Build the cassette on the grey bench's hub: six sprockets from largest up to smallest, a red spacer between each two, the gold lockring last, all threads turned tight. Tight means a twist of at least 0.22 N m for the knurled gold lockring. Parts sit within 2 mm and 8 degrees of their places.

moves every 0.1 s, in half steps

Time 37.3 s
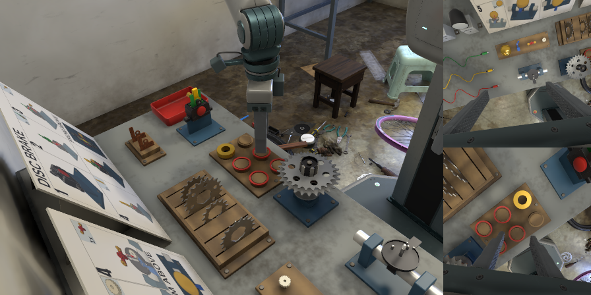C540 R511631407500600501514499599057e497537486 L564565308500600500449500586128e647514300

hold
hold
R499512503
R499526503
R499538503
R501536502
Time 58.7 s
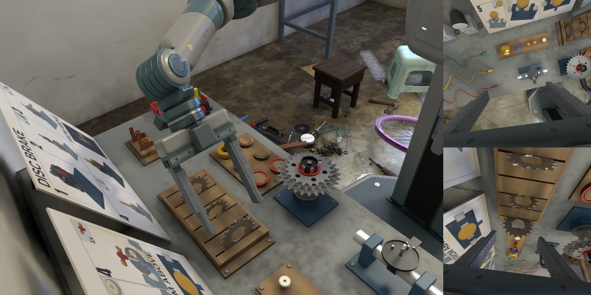C540 R495622346539577449580500561092e501562460 L564565308500600500449500586128e647514301

hold
hold
R502500503500500500500
hold
hold
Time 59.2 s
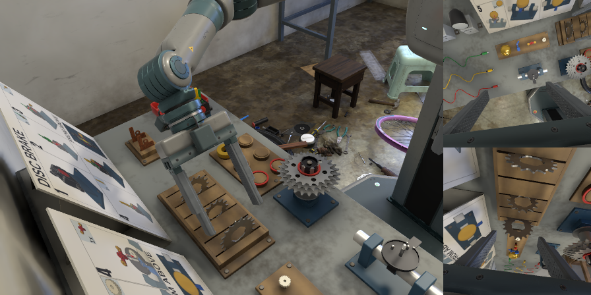C540 R496622346539577449580500560092e501563461 L564565308500600500449500586128e647514301

hold
R499516503
R499536503
R499554503
R501554502
R502544503
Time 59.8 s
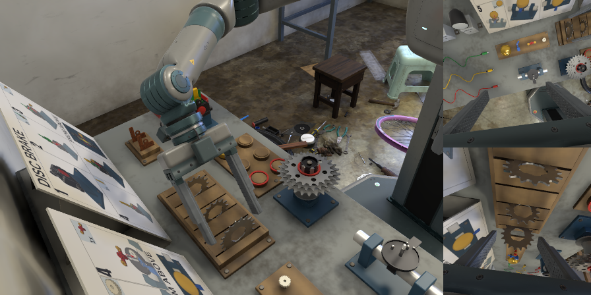C540 R495630346539577449580500560092e502568460 L564565308500600500449500586128e647514301

R502528503
hold
R502504503
hold
R502500503501500502475
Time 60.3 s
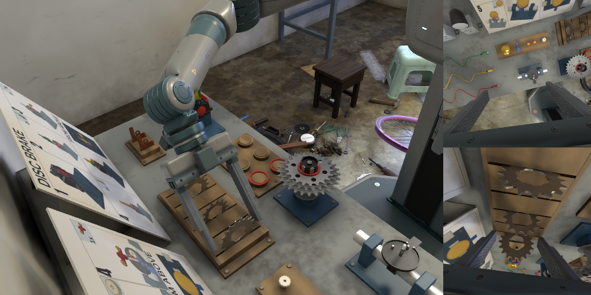C540 R495634346539577449580500560092e502570459 L564565308500600500449500586128e647514301

hold
hold
hold
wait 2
R501470502499498503500
R502444503503494508500
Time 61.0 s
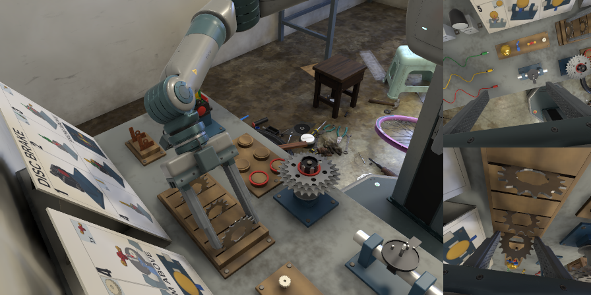C540 R495633346538577449579501561075e502569459 L564565308500600500449500586128e647514301

R503424505507484526500
R506424510512472542500
R513430513515466554500
R519436519517464558500
R528444525517464558500
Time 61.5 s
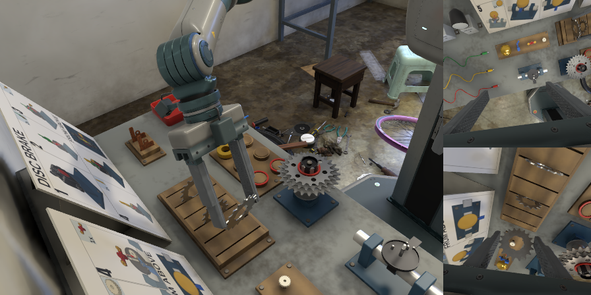C540 R497619348522590462564517575075e503551457 L564565308500600500449500586128e647514301

R533452531517462558500
R541462536517462558500
R545468538517462558500
R548476539517464558500
R548480539517464558500
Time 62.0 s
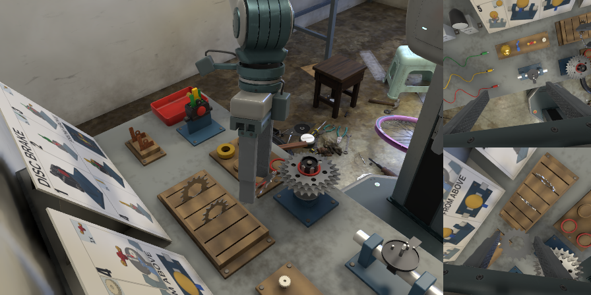C540 R505611355489596475531527591075e508530456 L564565308500600500449500586128e647514301

R550484539517462558500
R550484539517462558500
R552486538517462558500e559426459
R552486538517464558500
R553486540517464558500
